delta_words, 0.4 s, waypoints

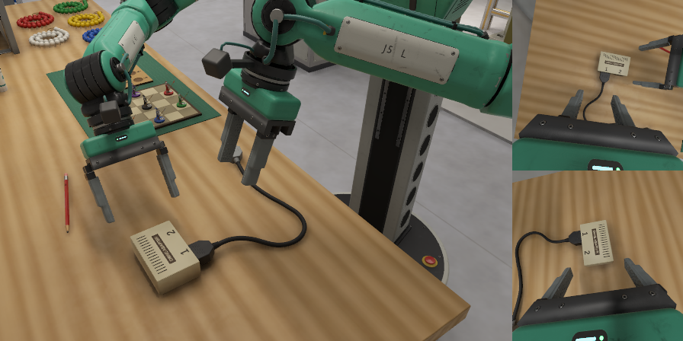R -185 482 552, 32 82 -48, -83 0 -56, 100. L -26 374 507, -29 94 -19, -56 0 83, 54. Camera 559, 0 60 80, 100 0 0

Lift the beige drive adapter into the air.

R right 20 down 55 near 30 tipright 1 L right 0
